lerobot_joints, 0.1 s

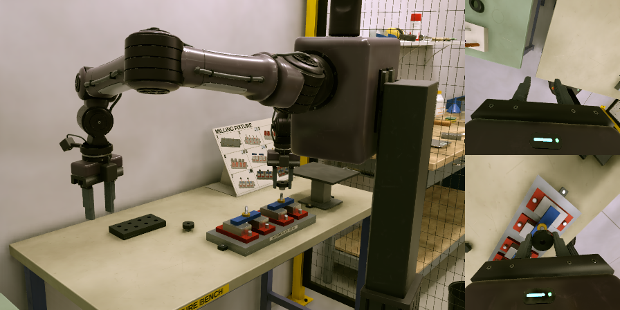R joints 95 76 -123 118 -64 -12 -171, 352 -335 994, 0 0 -100, -87 -50 0, 41. L joints 115 67 -125 98 -77 8 120, 462 391 1109, 0 0 -100, 0 -100 0, 48. Torso joints 907. Base. Camera -318 1093 1500, 51 -83 -25, -85 -53 1
{"right_j1.pos": 94.7, "right_j2.pos": 75.7, "right_j3.pos": -122.8, "right_j4.pos": 117.6, "right_j5.pos": -64.0, "right_j6.pos": -11.8, "right_j7.pos": -171.0, "right_grip.pos": 37, "left_j1.pos": 115.1, "left_j2.pos": 66.5, "left_j3.pos": -124.9, "left_j4.pos": 98.3, "left_j5.pos": -77.0, "left_j6.pos": 7.7, "left_j7.pos": 119.5, "left_grip.pos": 44, "t1.pos": 906.7, "forward.pos": 0.0, "left.pos": 0.0, "turn_left.pos": 0.0}

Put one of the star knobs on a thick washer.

{"right_j1.pos": 94.3, "right_j2.pos": 75.4, "right_j3.pos": -122.9, "right_j4.pos": 117.2, "right_j5.pos": -63.5, "right_j6.pos": -12.0, "right_j7.pos": -171.2, "right_grip.pos": 28, "left_j1.pos": 115.1, "left_j2.pos": 66.5, "left_j3.pos": -124.9, "left_j4.pos": 98.3, "left_j5.pos": -77.0, "left_j6.pos": 7.7, "left_j7.pos": 119.5, "left_grip.pos": 44, "t1.pos": 906.7, "forward.pos": 0.0, "left.pos": -0.1, "turn_left.pos": 0.0}
